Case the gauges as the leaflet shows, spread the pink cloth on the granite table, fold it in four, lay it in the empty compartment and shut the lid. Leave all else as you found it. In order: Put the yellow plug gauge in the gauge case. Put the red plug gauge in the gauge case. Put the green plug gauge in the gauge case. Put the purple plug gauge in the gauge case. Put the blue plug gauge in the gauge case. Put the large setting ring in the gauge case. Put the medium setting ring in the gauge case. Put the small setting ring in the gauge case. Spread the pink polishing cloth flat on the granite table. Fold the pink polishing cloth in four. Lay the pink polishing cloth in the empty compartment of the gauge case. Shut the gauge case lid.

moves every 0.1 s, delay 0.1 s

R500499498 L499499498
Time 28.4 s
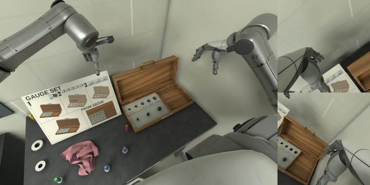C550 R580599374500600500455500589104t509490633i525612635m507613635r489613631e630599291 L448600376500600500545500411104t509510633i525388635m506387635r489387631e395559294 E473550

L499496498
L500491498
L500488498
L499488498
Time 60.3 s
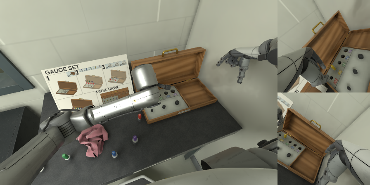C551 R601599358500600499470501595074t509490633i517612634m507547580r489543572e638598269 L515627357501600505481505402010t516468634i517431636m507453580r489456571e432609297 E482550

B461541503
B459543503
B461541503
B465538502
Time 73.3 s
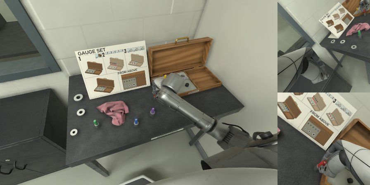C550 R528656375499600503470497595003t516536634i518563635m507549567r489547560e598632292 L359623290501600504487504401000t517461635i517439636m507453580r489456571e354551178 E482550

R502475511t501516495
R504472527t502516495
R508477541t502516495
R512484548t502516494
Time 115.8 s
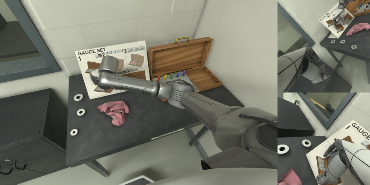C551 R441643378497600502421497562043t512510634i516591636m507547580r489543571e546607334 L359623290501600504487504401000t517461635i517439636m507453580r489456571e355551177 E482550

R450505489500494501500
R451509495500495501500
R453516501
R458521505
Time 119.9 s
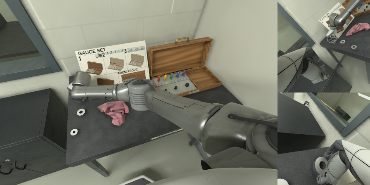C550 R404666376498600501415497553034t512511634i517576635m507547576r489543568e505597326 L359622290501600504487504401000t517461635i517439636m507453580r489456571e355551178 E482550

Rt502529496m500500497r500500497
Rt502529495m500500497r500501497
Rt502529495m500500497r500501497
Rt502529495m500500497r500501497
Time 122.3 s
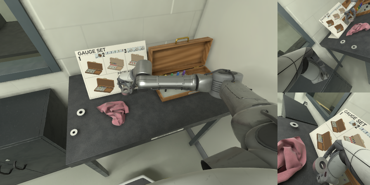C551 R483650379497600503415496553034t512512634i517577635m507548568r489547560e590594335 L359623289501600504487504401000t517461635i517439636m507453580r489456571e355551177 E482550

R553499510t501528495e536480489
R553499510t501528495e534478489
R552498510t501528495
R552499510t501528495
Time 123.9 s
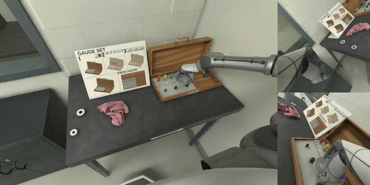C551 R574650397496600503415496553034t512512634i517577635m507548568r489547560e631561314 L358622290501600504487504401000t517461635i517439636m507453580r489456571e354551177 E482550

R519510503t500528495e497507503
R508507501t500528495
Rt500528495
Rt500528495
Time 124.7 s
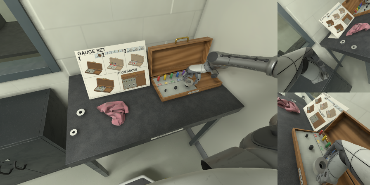C551 R584654399497600502415496553034t512512634i517577635m507548568r489547560e631563313 L358622290501600504487504401000t517461635i517439636m507453580r489456571e354551177 E482550

Rt500528495
Rt500528495
Rt500528495
Rt500528495
Rt500528495
R499498499t500528495
R497500501t500528495
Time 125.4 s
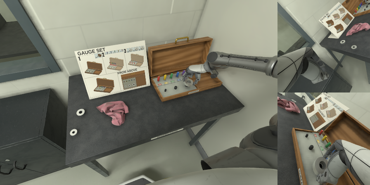C551 R584654399497600502415496553034t512512634i517577635m507548568r489547560e630563313 L358622290501600504487504401000t517461635i517439636m507453580r489456571e354551177 E482550

R497501502t500528495
R498502501t500528495
R499503500t500528495
R499503499t500528495
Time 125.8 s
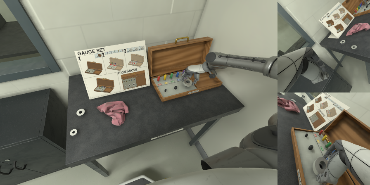C551 R583655400497600502415496553034t512512634i517577635m507548568r489547560e630565314 L358622290501600504487504401000t517461635i517439636m507453580r489456571e354551177 E482550

R499505499t500528495
R499507499t500528495
R500507499t500528495
R500507499t500528496
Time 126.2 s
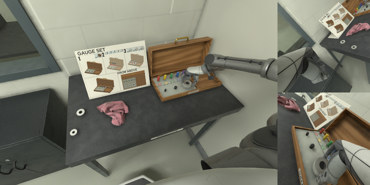C551 R582658400497600502415496553034t512512634i517576635m507548568r489547560e629567315 L358622290500600504487504401000t517461635i517439636m507453580r489456571e354551178 E482550

R500505499t500529496
Rt500529496
Rt500529496
Rt500529496
Rt500529496
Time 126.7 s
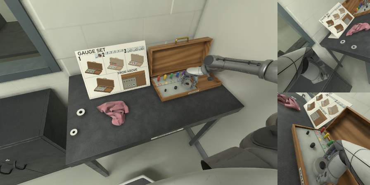C550 R583660401498600502415497553034t512512634i517576635m507548568r489547560e628568316 L358622290501600504487504401000t517461635i517439636m507453580r489456571e354551178 E482550

R500502499t499515499i501488497
Rt500499500i500499500
Ri500501500
hold
Rt500501500i500501500
Rt500499500i500501500
Rt499496500i500505500m500500501
Rt499495500i500511500m500499506r500498505
Ri500511500m500498508r500497507
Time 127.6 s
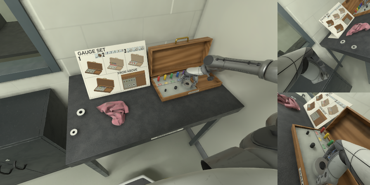C550 R582660401497600502415497553039t512509634i517579635m507548568r489547560e628568316 L358622290501600504487504401000t517461635i517439636m507453580r489456571e354551178 E482550

Rm500498508r500497507
Rm500500506r500499506
Rm500501504
R501496498m500501503r500500503
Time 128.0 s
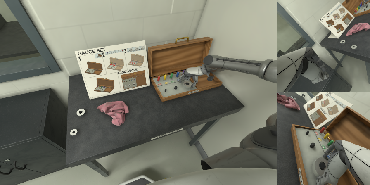C550 R582660401497600502415497553045t511507634i517590635m507546577r489543568e629568315 L358622290501600504487504401000t517461635i517439636m507453580r489456571e354551178 E482550

R501485498
R498470498t501504500i500497500
R493457496t501508500
R480462492500501500500t500501500i500498500e503473500
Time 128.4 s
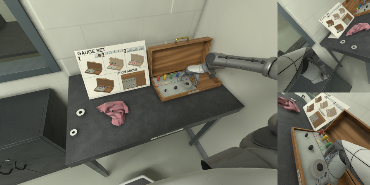C551 R582653400497600502415496553047t511505634i517589635m507547580r489543571e630564314 L358622290500600503487504401000t517461635i517439636m507453580r489456571e354551177 E482550

R463482487500502500500t500507500i500492499m500500499r500500499
R451497484500503500500t500500501i500499500m499500500r500501500
R447502483500503500500t501503500i500501500r500500501
R447501483500503501500t501502500m500500501r500500501
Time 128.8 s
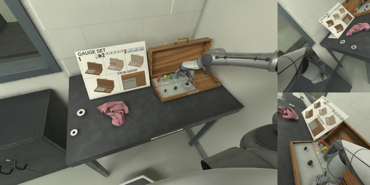C550 R568645396498600502417497556037t512512634i517583635m507547580r489543571e630557315 L358623290501600504487504401000t517461635i517439636m507453580r489456571e354551178 E482550

R448502482500504501500t500501499
R448502481500504501500t501503500
R448503482501503501500t500507500i500492500m500500499r500500499
R448503483501503501500t500500501i499500500m500500499
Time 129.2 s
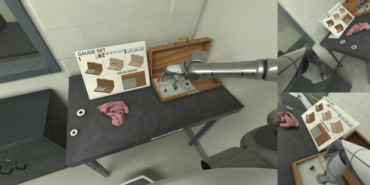C551 R544646389498600502420497560038t512513634i516586635m507547580r489543572e627564318 L358623290501600504487504401000t517461635i517439636m507453580r489456571e354551178 E482550

R448502483500503501500t500501500i500499500
R448502483500503500500t500498500i500504500m500500501
R449503482501503500500
R449502482501503500500i500502500r500500501
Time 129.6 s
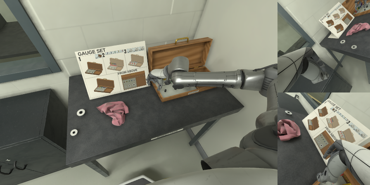C551 R521647381498600502423497564034t513516634i516585635m507547580r489543571e618579323 L358623290501600504487504401000t517461635i517439636m507453580r489456571e354551178 E482550

R449502482500503500500e464528516
R448502483500503501500e461526516
R448502483500503501500
R449502483500503500500
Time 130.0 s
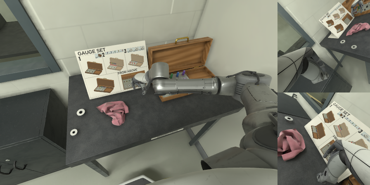C551 R498648374498600502426497567036t513515634i516586635m507547581r489543572e603592329 L358622290501600504487504401000t517461635i517439636m507453580r489456571e354551178 E482550

R449502482501503500500
R449502482501503500500
R449502482500503500500e449517506
R449502483500503500500e448513504
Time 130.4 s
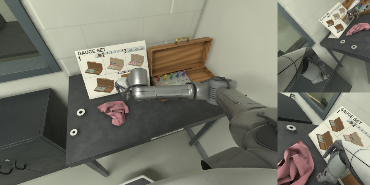C551 R475649367498600502430497571036t513515634i516586635m507547581r489543572e582603333 L358622290501600504487504401000t517461635i517439636m507453580r489456571e355551178 E482550

R449502483501503500500e447512501
R449502482501503501500e447511498
R449502482500503501500e446509496
R449502482500503500500e445506494
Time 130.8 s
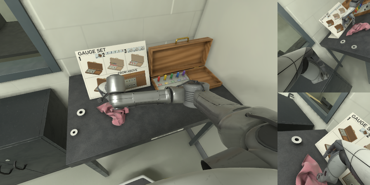C551 R452651360498600502433497574036t513515634i516586635m507547581r489543572e559608334 L359623290501600504487504401000t517461635i517439636m507453580r489456571e355551178 E482550

R450502482501503500500e445504491
R449501483501503501500e446501489
R450502483501503501500e447498486
R460505486501502501500
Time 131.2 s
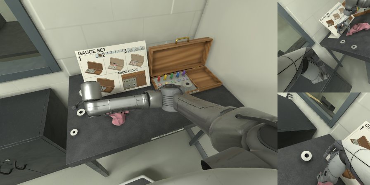C551 R429652353498600502437497577036t513515634i516586635m507547581r489543572e535610331 L359623290501600504487504401000t517461635i517439636m507453580r489456571e355551178 E482550

R475510491500502501500
R489510496500501501500
R498505498
hold
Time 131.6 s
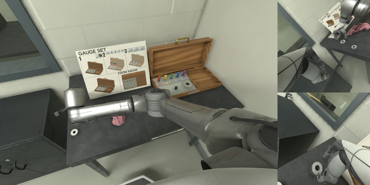C550 R416656349499600502439497579036t513515634i516586635m507547581r489543572e523610326 L359623290501600504487504401000t517461635i517439636m507453580r489456571e355551178 E482550

hold
hold
hold
R502499500
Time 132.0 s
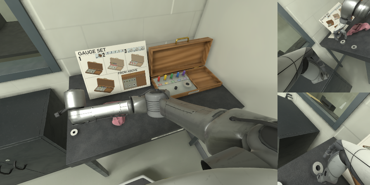C550 R416656348498600502439497579036t513515634i516586635m507547581r489543572e522610325 L359623290501600504487504401000t517461635i517439636m507453580r489456571e355551178 E482550

R503499501
hold
hold
R501499499
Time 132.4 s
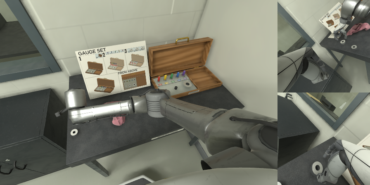C551 R416656349498600502439497579036t513515634i516586635m507547581r489543572e523610326 L359623290501600504487504401000t517461635i517439636m507453580r489456571e355551178 E482550

hold
R501500499
R502506499
R502512499
R501516499
R501517499
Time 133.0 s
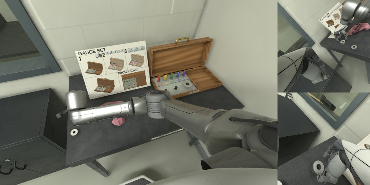C550 R416659349498600502439497579036t513515634i516586635m507547581r489543572e523612325 L359623290501600504487504401000t517461635i517439636m507453580r489456571e355551178 E482550

R502515499
R502512500
R502507500
hold
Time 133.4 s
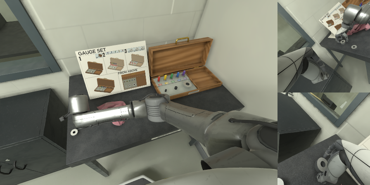C550 R416666349498600502439497579036t513515634i516586635m507547581r489543572e523614322 L359623290501600504487504401000t517461635i517439636m507453580r489456571e355551178 E482550

Rt500503500i500497500
Rt501504500i500495500
R501502499
Ri500495500
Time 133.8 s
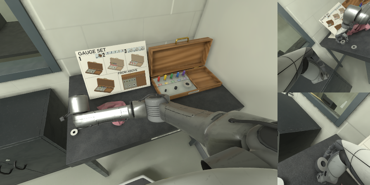C550 R416666349498600502439497579034t513516634i516584635m507547581r489543572e522614322 L359623290501600504487504401000t517461635i517439636m507453580r489456571e355551178 E482550

Ri500495500
hold
Ri500501500
Rt501505500i500501500
